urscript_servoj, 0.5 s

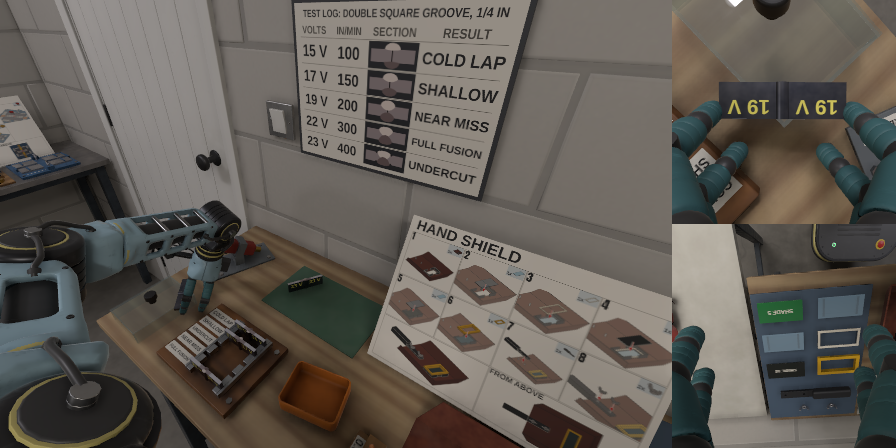R joints 45 126 -24 129 -54 93 109, 275 -386 1116, 0 0 -100, 0 100 0, 112, tips 19 -66 131, 19 66 131, -19 66 131, -19 -66 131. L joints 55 87 -75 76 -109 83 44, 328 664 858, -27 33 -91, 65 75 8, 85, tips 19 49 131, 19 -52 131, -19 -37 132, -19 35 132. Torso joints 688. Base. Head 40 33. Camera 119 57 1409, 64 54 -54, 64 -77 0
servoj([0.7881, 2.1971, -0.4174, 2.2594, -0.9451, 1.6306, 1.9083]) # right
rq_move(0) # right
set_thumb([0.019, -0.066, 0.131]) # right
set_index([0.019, 0.066, 0.131]) # right
set_middle([-0.019, 0.066, 0.131]) # right
set_ring([-0.019, -0.066, 0.131]) # right
servoj([0.9654, 1.5110, -1.3080, 1.3262, -1.9032, 1.4530, 0.7628]) # left
rq_move(61) # left
set_thumb([0.019, 0.049, 0.131]) # left
set_index([0.019, -0.052, 0.131]) # left
set_middle([-0.019, -0.037, 0.132]) # left
set_ring([-0.019, 0.035, 0.132]) # left
set_torso([0.688])
set_base([0.000, 0.000, 0.0000])
set_head([0.6974, 0.5759])

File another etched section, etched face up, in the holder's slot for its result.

servoj([0.7896, 2.1978, -0.4192, 2.2595, -0.9451, 1.6303, 1.9071]) # right
servoj([0.9905, 1.4922, -1.2844, 1.2589, -1.8692, 1.5258, 0.6672]) # left
rq_move(92) # left
set_thumb([0.019, 0.046, 0.131]) # left
set_index([0.019, -0.047, 0.131]) # left
set_middle([-0.019, -0.048, 0.131]) # left
set_ring([-0.019, 0.045, 0.132]) # left
set_base([0.000, 0.000, 0.0001])
